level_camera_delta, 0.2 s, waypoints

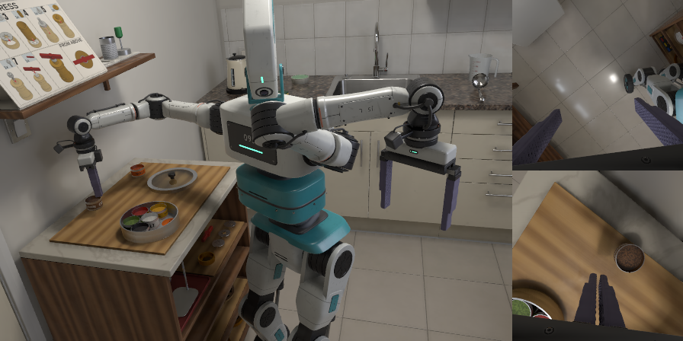R -634 713 1380, 1 100 0, -21 1 98, 5. L 297 523 806, 0 100 0, -69 0 72, 128. Base. Camera 811, -4 44 90, 100 9 0

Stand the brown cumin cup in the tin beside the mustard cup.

R467503530501500501502 L500500500 B500500500
